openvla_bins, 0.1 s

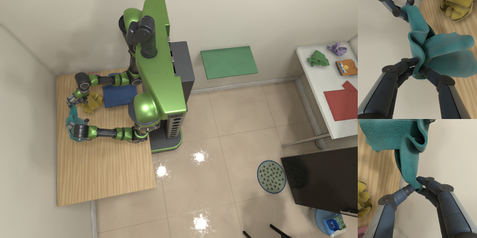R -722 -98 1260, -75 60 28, -33 2 -94, 0, tips 0 -8 145, 12 6 147, -12 4 146. L -696 40 1216, -80 -28 54, 36 50 79, 0, tips 0 7 146, 12 -5 147, -12 -8 148. Base. Camera 1524, 9 -29 -95

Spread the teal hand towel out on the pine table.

128 128 128 128 128 128 0 128 128 128 128 128 128 128 128 128 128 128 128 128 128 128 0 128 128 128 128 128 128 128 128 128 128 128 128
